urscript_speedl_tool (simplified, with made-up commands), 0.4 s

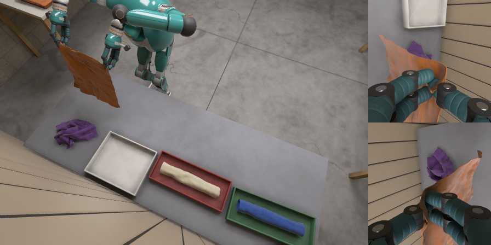R -603 720 754, -21 70 -68, 29 71 64, 0, tips 0 -5 146, 12 3 147, -12 5 148. L -349 728 629, -38 71 -59, -31 -70 -64, 0, tips 0 6 146, 12 -3 147, -12 -3 148. Base. Camera 1116, 2 91 42, 100 -2 0

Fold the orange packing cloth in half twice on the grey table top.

right: speedl(in_tool([0.000, 0.000, 0.000, 0.00, 0.00, 0.00]), a=5)
right: rq_move(255)
right: set_thumb([0.000, 0.000, 0.000])
right: set_index([0.000, 0.000, 0.000])
right: set_middle([0.000, 0.000, 0.000])
left: speedl(in_tool([0.000, 0.000, 0.000, 0.00, 0.00, 0.00]), a=5)
left: rq_move(255)
left: set_thumb([0.000, 0.000, 0.000])
left: set_index([0.000, 0.000, 0.000])
left: set_middle([0.000, 0.000, 0.000])
set_base([-0.231, 0.060, -0.008])
